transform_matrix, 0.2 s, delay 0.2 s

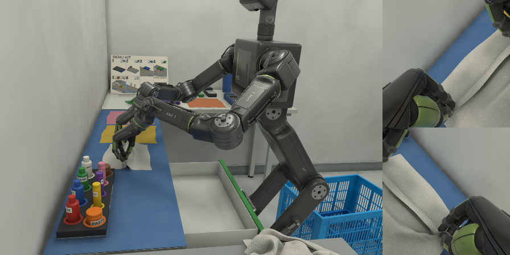R 563 -56 841, -3 0 -100, 97 24 -3, 0, tips 16 46 121, 22 57 125, 4 59 123, -12 55 121, -28 58 109. L 565 126 842, -1 1 -100, -97 24 1, 0, tips 13 -45 124, 21 -53 126, 4 -54 125, -12 -51 122, -28 -52 109. Base. Camera 526 1208 1321, -17 -93 -32, -98 17 5
right matrix: -0.241 0.970 -0.027 0.563 0.970 0.241 -0.002 -0.056 0.005 -0.027 -1.000 0.841; gripper: 0.000; thumb: 0.016 0.046 0.121; index: 0.022 0.057 0.125; middle: 0.004 0.059 0.123; ring: -0.012 0.055 0.121; little: -0.028 0.058 0.109
left matrix: -0.237 -0.972 -0.007 0.565 -0.971 0.237 0.010 0.126 -0.008 0.009 -1.000 0.842; gripper: 0.000; thumb: 0.013 -0.045 0.124; index: 0.021 -0.053 0.126; middle: 0.004 -0.054 0.125; ring: -0.012 -0.051 0.122; little: -0.028 -0.052 0.109
base: 0.000 0.000 0.000

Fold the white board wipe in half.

right matrix: -0.241 0.970 -0.028 0.563 0.971 0.241 -0.003 -0.056 0.004 -0.027 -1.000 0.839; gripper: 0.001; thumb: 0.017 0.056 0.117; index: 0.021 0.047 0.122; middle: 0.004 0.058 0.123; ring: -0.012 0.056 0.121
left matrix: -0.237 -0.972 -0.007 0.565 -0.972 0.237 0.011 0.126 -0.009 0.009 -1.000 0.841; thumb: 0.014 -0.046 0.123; index: 0.021 -0.050 0.125; middle: 0.004 -0.053 0.126; ring: -0.012 -0.052 0.122; little: -0.028 -0.054 0.109
